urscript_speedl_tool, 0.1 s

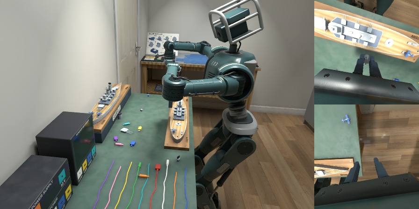R 95 506 1630, 1 100 0, -6 0 100, 42. L 90 534 1164, -1 100 1, -7 1 -100, 16. Base. Camera 655, 1 42 91, 100 -3 0

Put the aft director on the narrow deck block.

speedl(in_tool([0.000, 0.000, 0.000, 0.00, 0.00, 0.00]), a=5) # right
rq_move(157) # right
speedl(in_tool([0.105, 0.008, 0.099, 0.00, 0.00, 0.00]), a=5) # left
rq_move(228) # left
set_base([0.000, 0.000, 0.00])
